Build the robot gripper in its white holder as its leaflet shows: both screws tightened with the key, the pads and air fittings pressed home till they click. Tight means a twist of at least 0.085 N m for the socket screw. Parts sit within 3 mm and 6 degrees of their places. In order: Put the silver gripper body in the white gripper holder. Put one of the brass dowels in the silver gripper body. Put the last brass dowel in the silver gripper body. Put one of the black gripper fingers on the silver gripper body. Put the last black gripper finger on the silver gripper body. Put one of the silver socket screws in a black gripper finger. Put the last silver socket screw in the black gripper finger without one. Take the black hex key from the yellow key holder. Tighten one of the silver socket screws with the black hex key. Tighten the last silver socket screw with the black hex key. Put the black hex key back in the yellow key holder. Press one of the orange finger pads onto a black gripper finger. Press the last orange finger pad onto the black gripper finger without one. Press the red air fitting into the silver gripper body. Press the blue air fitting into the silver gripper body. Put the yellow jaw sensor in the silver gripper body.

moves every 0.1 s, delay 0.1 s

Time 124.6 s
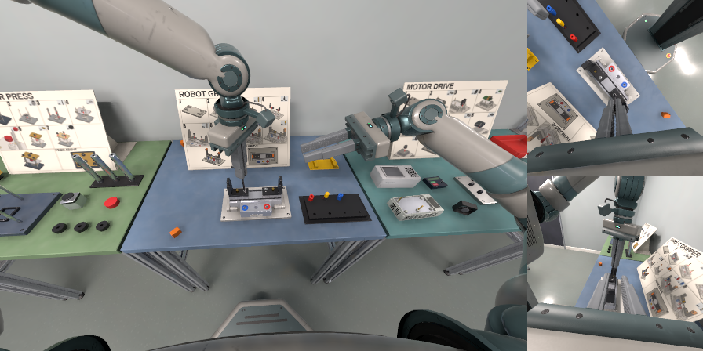C548 R524577336406534494493500600027e648581288 L483595334500600500455500410004e413485307

hold
hold
L499500499
L499497499
L499496499
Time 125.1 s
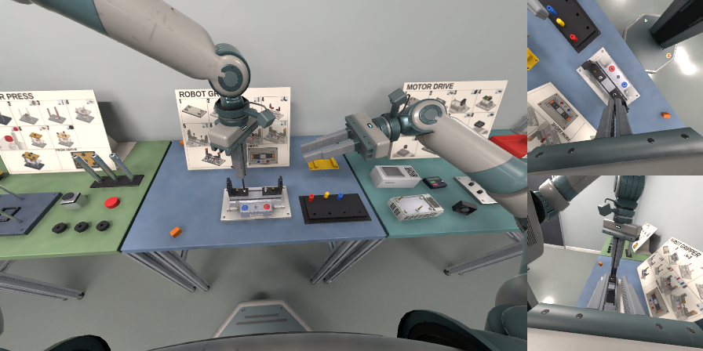C548 R524577336406534494493500600027e648581289 L483595334500600500456500410004e413485307

hold
L499497498
hold
hold
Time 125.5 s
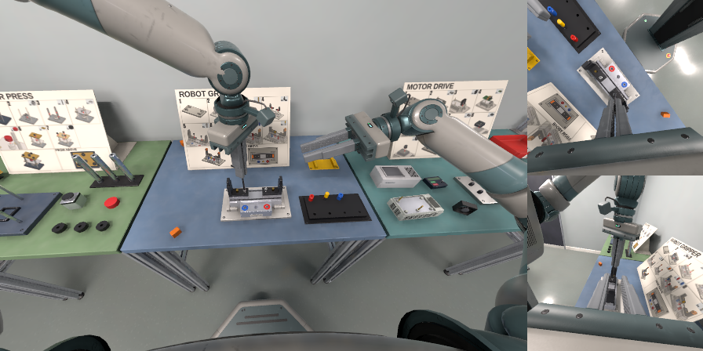C548 R524577336406534494493500600027e648581288 L483594334500600500455500411004e413485307

hold
L499500499
L500500500
L500502500
L500502499
L499503499
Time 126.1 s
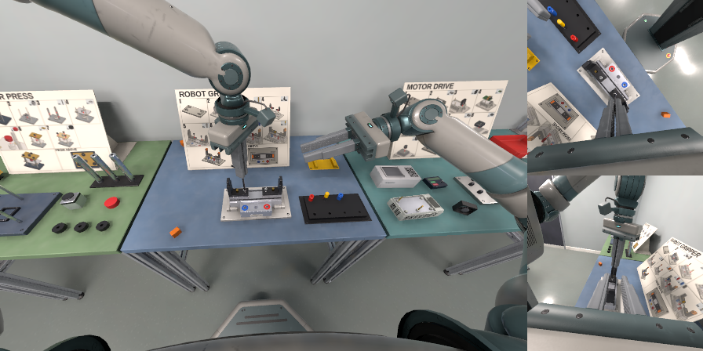C548 R524577336406534494493500600027e648581288 L483594334500600500455500411004e413485307

L499503499
L499503499
hold
hold
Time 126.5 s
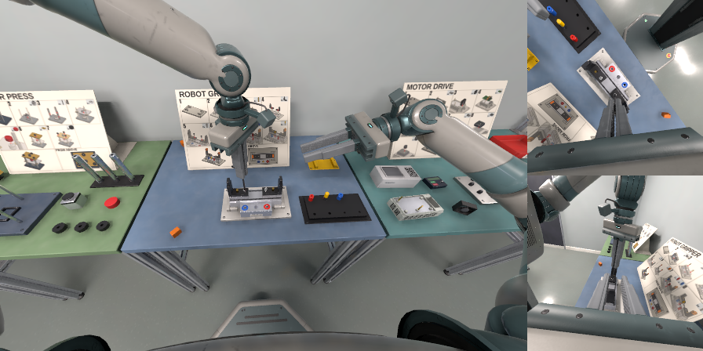C548 R524577336406534494493500600027e648581289 L483595334500600500455500411004e413486308

L499501499
L499500499500502500500
L499500499500511500500e498504503
L499500499500521500500
L499500499500529500500
L499500499500533499500
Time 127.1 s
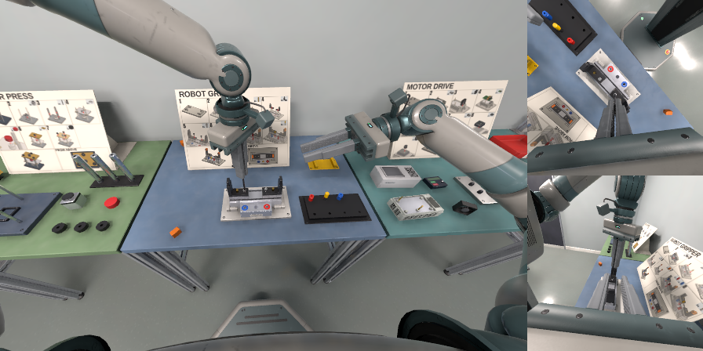C548 R524577336406534494493500600027e648581288 L483595334500600500447500416004e413486308

L499500499500533499500e491515509
L499500499500534499500
L499500499500533500500
L500500498500533500500
